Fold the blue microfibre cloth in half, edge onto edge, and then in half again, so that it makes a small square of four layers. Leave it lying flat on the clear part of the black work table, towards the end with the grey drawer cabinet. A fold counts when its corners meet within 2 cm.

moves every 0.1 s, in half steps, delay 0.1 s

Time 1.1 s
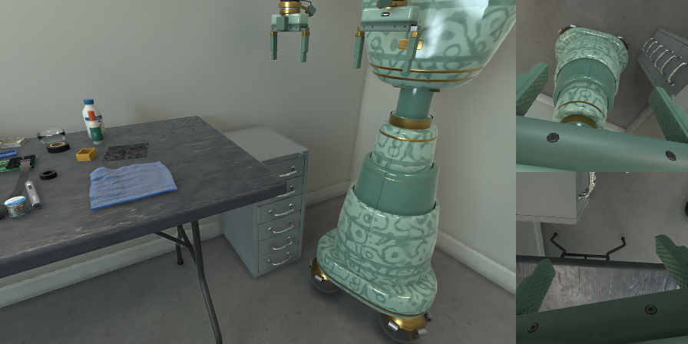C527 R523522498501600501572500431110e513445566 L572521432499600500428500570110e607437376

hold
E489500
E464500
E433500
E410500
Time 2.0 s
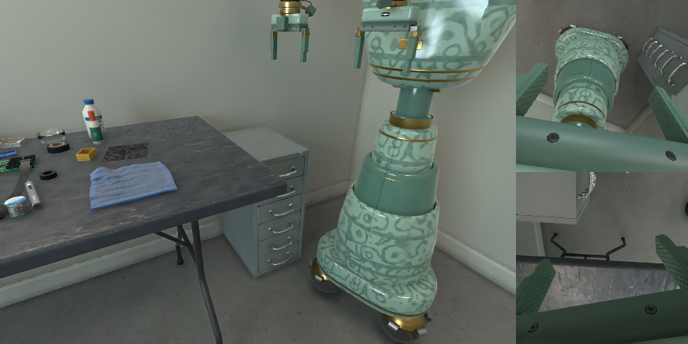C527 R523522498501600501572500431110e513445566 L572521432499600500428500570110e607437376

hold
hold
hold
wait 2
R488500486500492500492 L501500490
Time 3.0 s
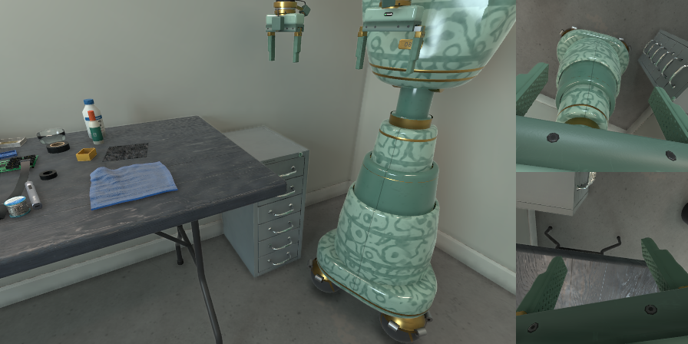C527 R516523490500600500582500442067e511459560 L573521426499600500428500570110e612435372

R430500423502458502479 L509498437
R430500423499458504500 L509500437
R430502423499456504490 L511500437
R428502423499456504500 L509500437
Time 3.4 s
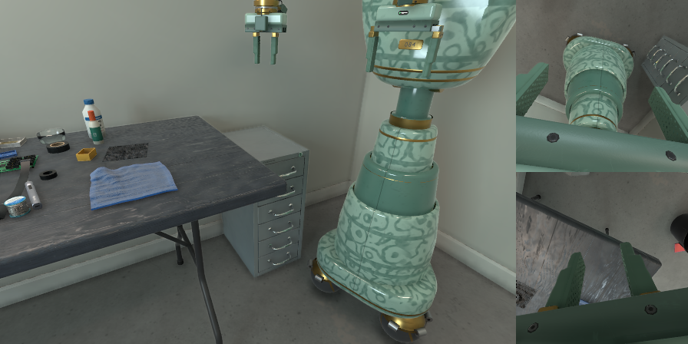C527 R501523473499600500596501471030e508473543 L575521412499600500428500570110e622433366

R429500421499458504500 L509500437
R429500421499458506500e495530410 L509500437
R428502423499456506500e499526407 L509498437
R430502425499456504500e502516405 L509498437
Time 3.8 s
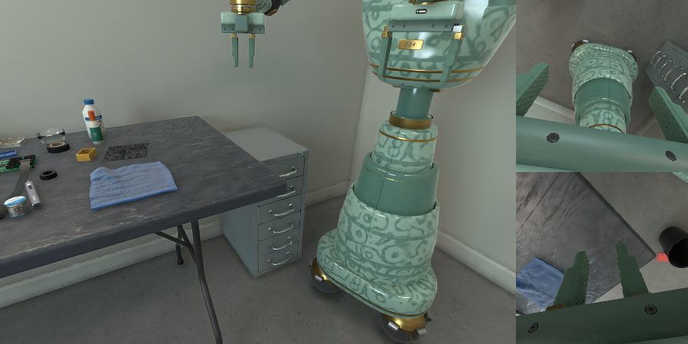C527 R485523456497600500600503503030e506479523 L577521398499600500428500570110e631432361

R430500423499458504500e504504402 L509500437
R430502423499458506500 L509500439
R434502428499460506500 L511500441
R448500444497470504500 L509500455
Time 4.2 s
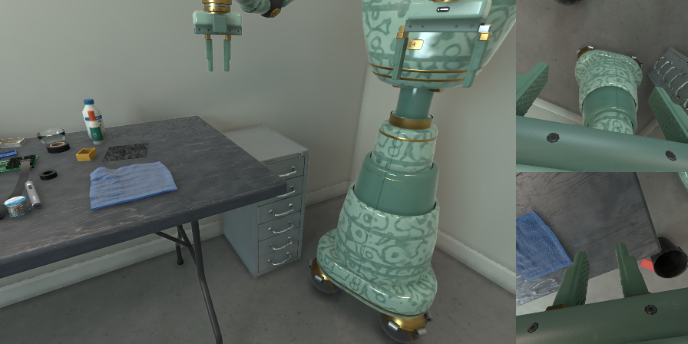C527 R470524439496600499594504535030e507477501 L579521384499600500428500570110e638431359

R463498462497480504500 L504498470
R480500483499488504500 L502498486
R492500497499496504500
hold
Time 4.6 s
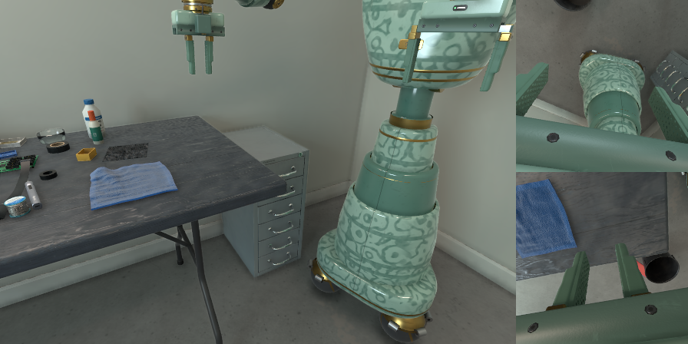C527 R464524432496600498588505548030e508474493 L580521378500600500428500570110e640431358

hold
hold
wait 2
R500498500 L502502500
Re498506502 L500506500e502510498
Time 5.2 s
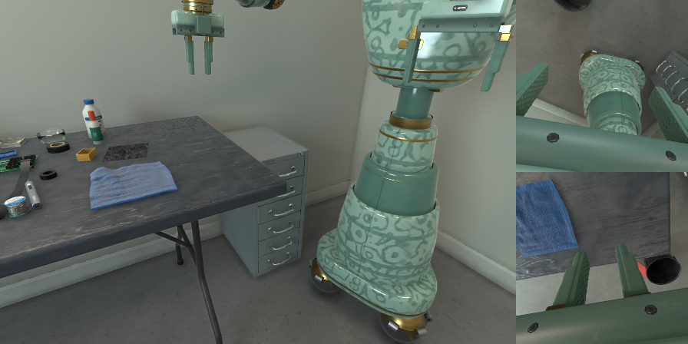C527 R464524432495600497588506547030e507474494 L580521379500600499428500570110e640431358

L500510500e503518496
R500498502 L502514502
Re495512503 L500516500e500516498
Re494516501 L500520500e501522496
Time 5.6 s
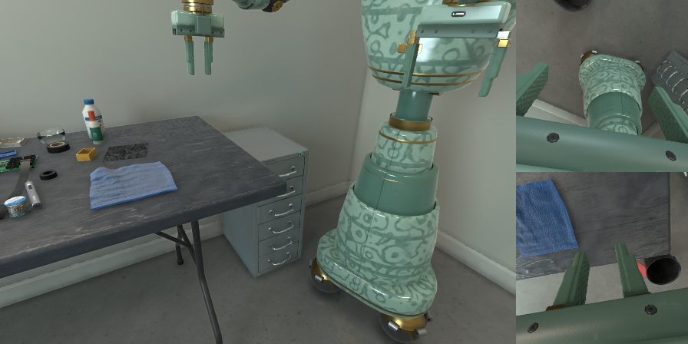C527 R463524432495600497588506547030e506477494 L580524378500600500428500570110e640435358

R502498500e492520503 L502524500e501528496
Re490520503 L500526500e501528496
Re490522503 L500528500e499530494
Re490524503 L502532502e499534494
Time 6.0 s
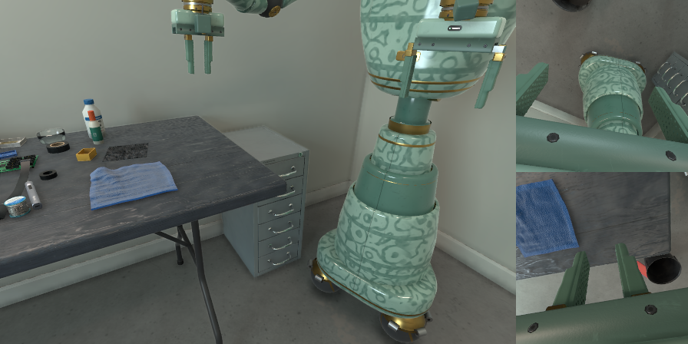C527 R464524432495600497588506547030e504481495 L580530378500600500428500570110e640442357

Re488524502 L502534502e499536494
Re488524502 L500536500e499540492
Re486526502 L500538500e499540492
Re484526502 L500540500e497542492
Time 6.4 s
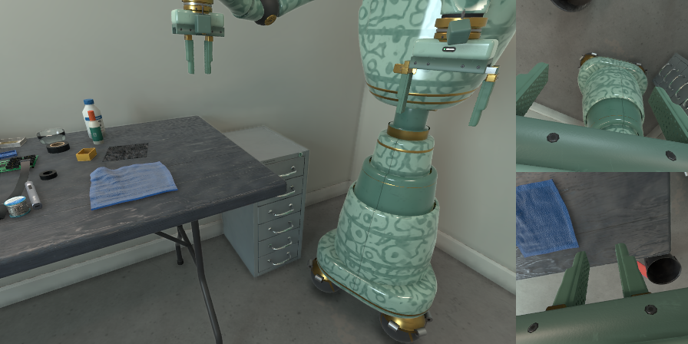C527 R464524432494600497588506547030e501487495 L580538379500600500428500569110e639450355

R502498502e484526502 L502542500e497544492
Re484522502 L500542500e497546490
Re482520501 L500544502e497546490
Re479518503 L502546502e496548489
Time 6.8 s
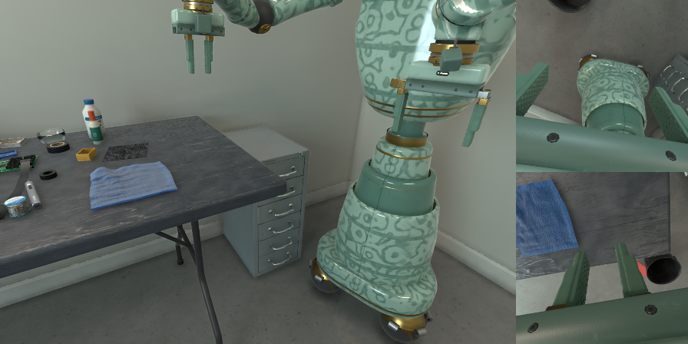C527 R464523432494600497588506547030e498492495 L580547378500600500428500570110e638460353

Re479518503 L502544500e497548490
Re479516503 L500544500e497548490
Re479514503 L500544500e496548489
Re479512503 L500544500e496548489
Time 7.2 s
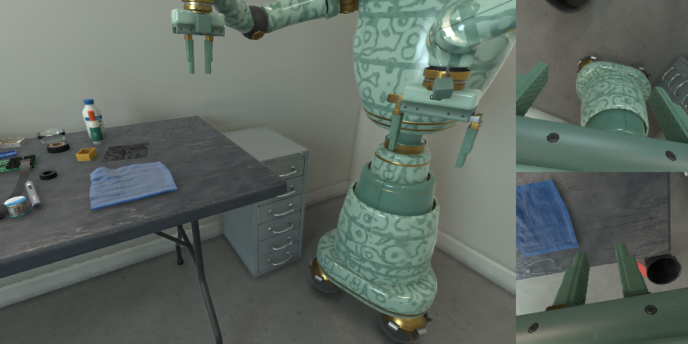C527 R464523433494600497588506547030e493496496 L580558379500600500428500570110e638471350

Re481512503 L500544500e496546487
Re481510503 L502542500e496546489
Re481510503 L502542500e496546487
Re481510503 L500540502e496546487
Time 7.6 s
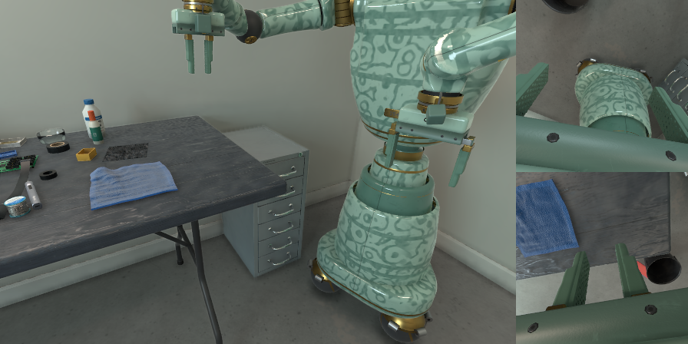C527 R464524433494600497588506547030e489498497 L580567378500600499428500570110e637481348

Re482510501 L500538502e496546487
R502500500e484508502 L502534500e496542487
Re486506502 L502532500e497538490
Re490506501 L502532500e496536489
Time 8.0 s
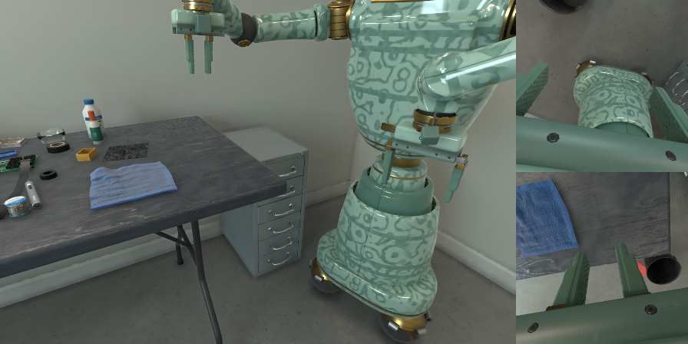C527 R464524433494600497588506547030e485500497 L580576378499600499428500569110e636490345

Re490506501 L500528500e495532491
Re492506501 L500526500e495530491
Re492504501 L500522502e497526493
R500500500e494504499 L502518502e499522494
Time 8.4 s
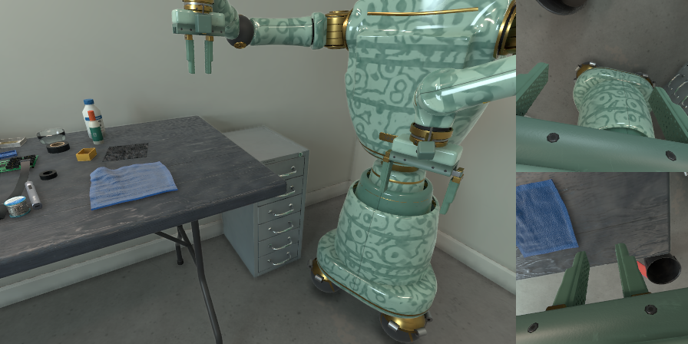C527 R464524433494600497588506547030e483501497 L580582378499600500428500570110e635497343

Re496506499 L502516500e499520494
L500512500e499516496
R502502500 L500508500e501512496
L502504502
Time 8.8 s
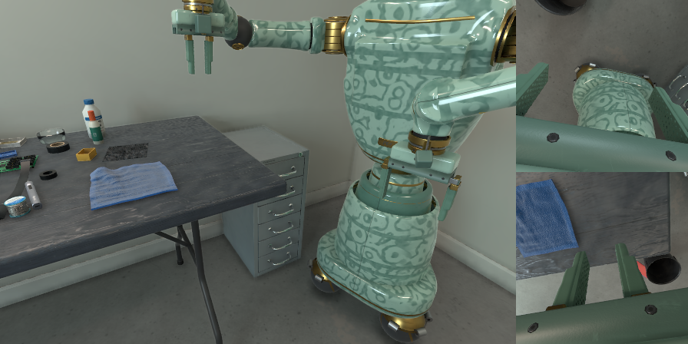C527 R463524432494600497588506547030e483501497 L580585378499600499428500570110e635500342

hold
hold
hold
hold
Re499486506
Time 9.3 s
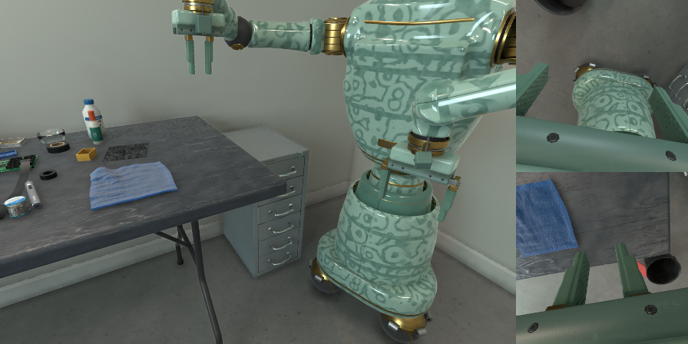C527 R464524432495600498588506547030e482502497 L580585379499600499428500570110e635500342

R502498500e500472512
Re502464516
Re504462517
R500500500498500500500e504464515
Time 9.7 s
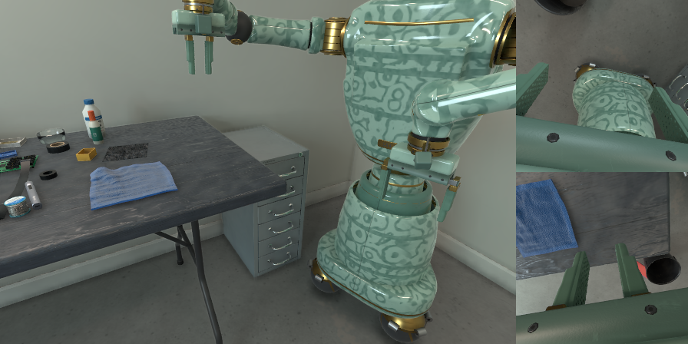C527 R464524432495600498588506547030e483494500 L580585379499600500428500570110e635500342

Re506460515
Re506462511
hold
Re502488500
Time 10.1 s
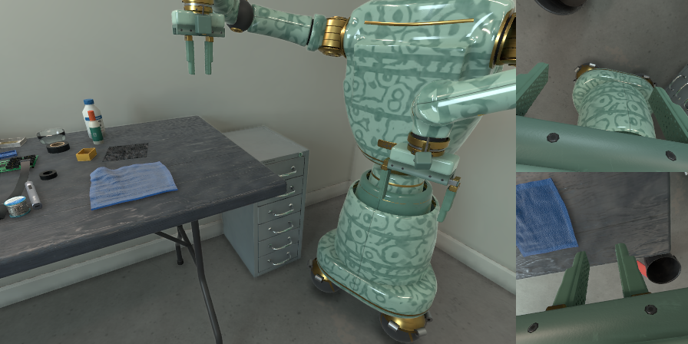C527 R464524432495600497588506547030e484488502 L580585379499600500428500570110e635501342

L500500500
hold
hold
hold
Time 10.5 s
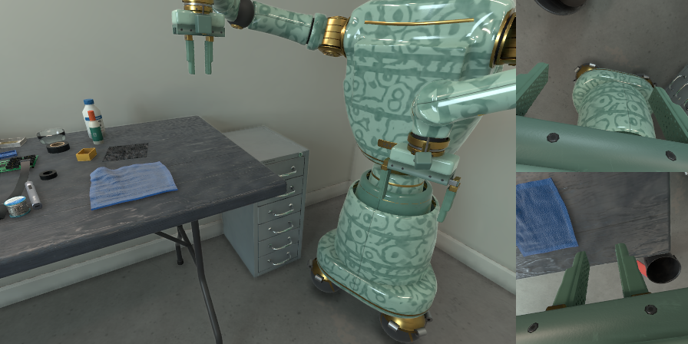C527 R464524432495600497588506547030e484487502 L580585379499600500428500570110e635500342

R500508500e498508498 L502508500e500508498
R500520500e494522497 L502520500e499522494
R498534500e490534499 L500532500e496538489
R498542500502500498500e488542498 L500540500502500498500e494548487
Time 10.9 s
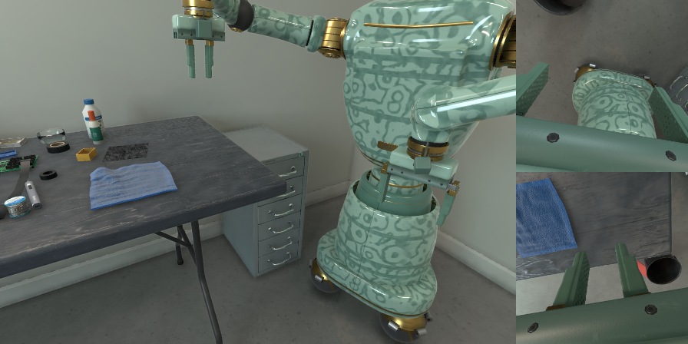C527 R463529432495600497588506547030e483491502 L580589379499600500428500570110e634505341

R500550498e486548498 L500550500e492552487
R502546498e488544500 L500546500e490548486
R500544500e488544502 L500542502e492548485
R500540502e488544502 L502540500e492548485
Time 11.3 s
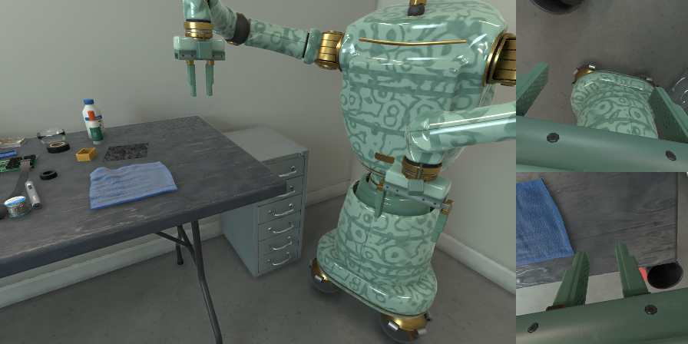C527 R463539432495600498588505547030e480501502 L580600379500600501428500570110e632516338

R500544500e486548502 L502544500e492552485
R500542500e486548502 L500544500e490552484
R500542500e486546502 L500542500e490552484
R502544502e488546502 L500542500e490552484
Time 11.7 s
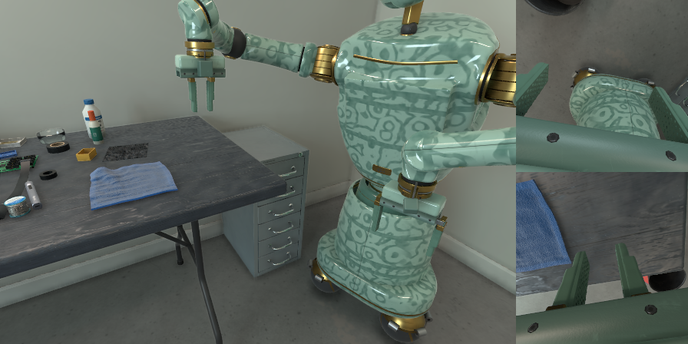C527 R463549432495600498588505547030e477511503 L580610378500600501428500569110e630527334

R502544502e488548502 L502542502e490552484
R502540500e488546500 L502542502e490550484
R502536500e488542500 L500538500e490548486
R502536502e488542500 L500538500e490548486
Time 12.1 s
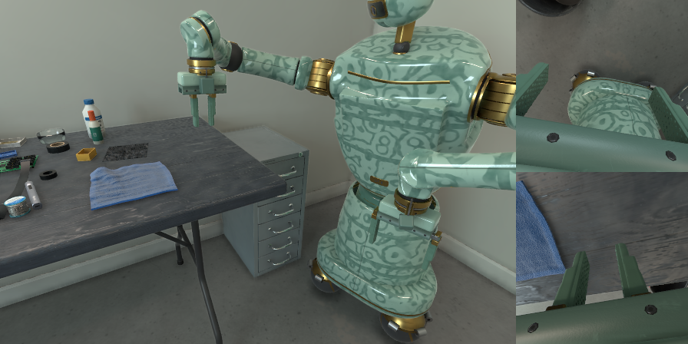C527 R463558432495600498588505547030e474521503 L580619379500600501428500570110e628538331

R502536502e488542500 L502538500e490548486
R502536502e488542500 L502538500e490548484
R502536502e490542503 L500536500e488548484
R502530502e490540501 L500530500498500502500e488546484
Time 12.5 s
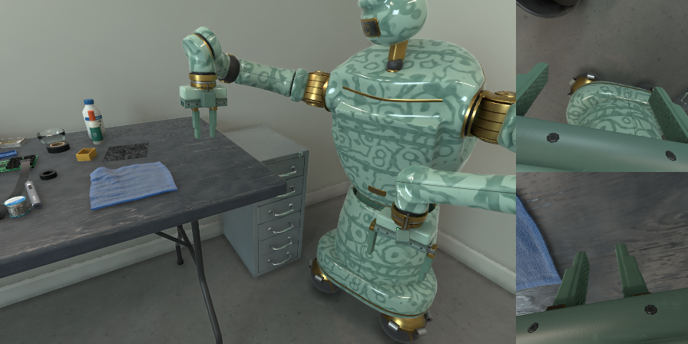C527 R463566432495600498588505547030e472531503 L580627378500600501428500570110e626549328

R504518503498500502500e492532501 L502520502e492536489
R504506503 L500510502e495520493
hold
L502500500
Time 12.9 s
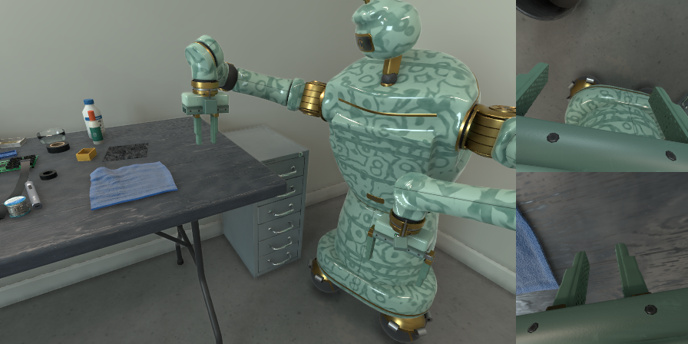C527 R464569433494600497588506547030e471535504 L580630379499600500428500570110e625554326

hold
hold
R498500500
R487504494
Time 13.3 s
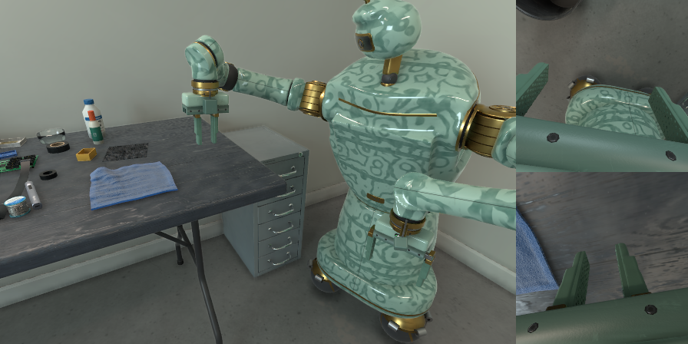C527 R463569432495600497588506547030e471535504 L580630378499600500428500570110e625554326

R470510485
R447518474
R430522466
R423526460
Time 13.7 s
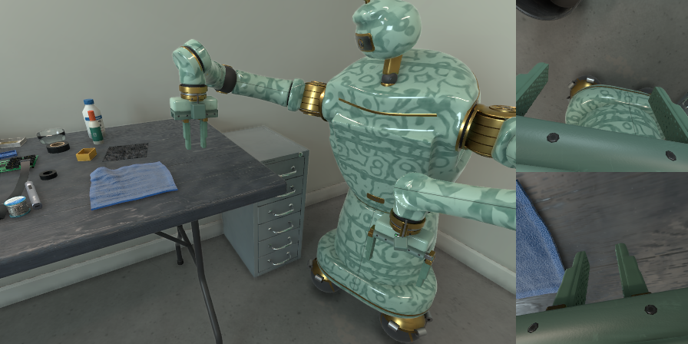C527 R453572427495600497588505547030e469537497 L580630378499600500428500570110e625554326

R425526461500498500500
R440520469
R460512480500500502500
R481504491
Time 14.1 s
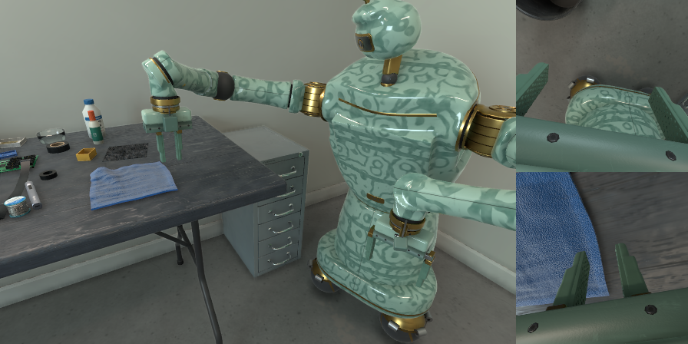C527 R440577420496600498588504548030e468540487 L580630378499600500428500570110e625554326

R494500497
hold
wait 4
R502496502
hold
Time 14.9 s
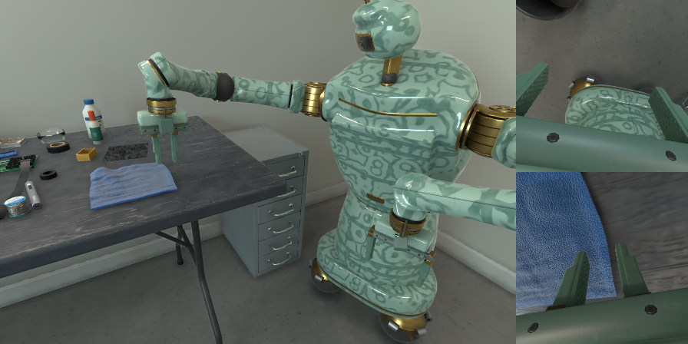C527 R439577420495600497588505548030e468540487 L580630378499600500428500570110e625554326

hold
hold
R502508500
R502518502
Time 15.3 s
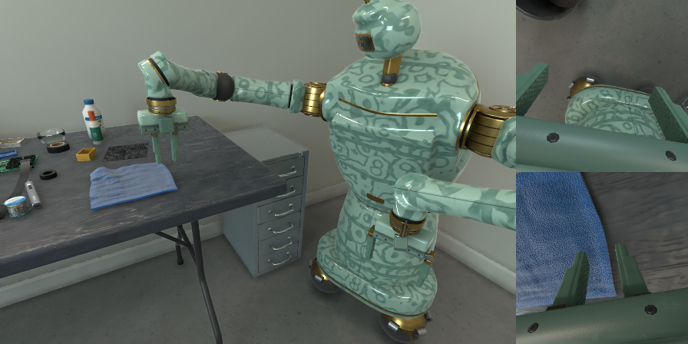C527 R439577420495600497588506547030e468541487 L580630378499600500428500570110e625554326

R504530503
R504534503
R504530503
R502524502
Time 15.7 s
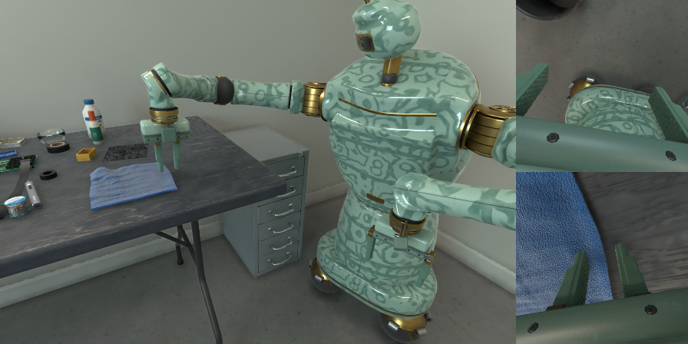C527 R440584421495600498588505548030e468544488 L580630378500600500428500570110e625554326

R502516500
R500510500
hold
hold
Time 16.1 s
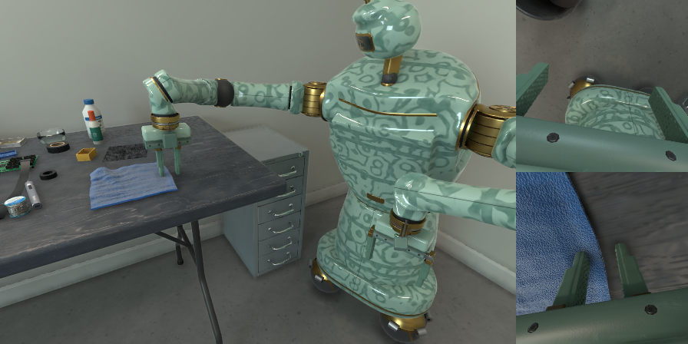C527 R440587421495600497588506547030e468546489 L580630379499600500428500570110e625554326

R498504500500500500489
R494504497500500500477
R492504497
R490506497
